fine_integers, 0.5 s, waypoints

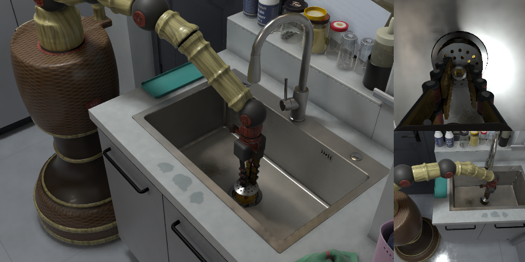R 792 226 649, -1 0 -100, -1 -100 0, 20. Base. Camera 1548 -553 1793, -60 46 -65, 62 78 -2
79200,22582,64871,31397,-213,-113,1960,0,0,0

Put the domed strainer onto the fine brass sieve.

79090,22556,63378,31377,-226,-152,0,7,6,1
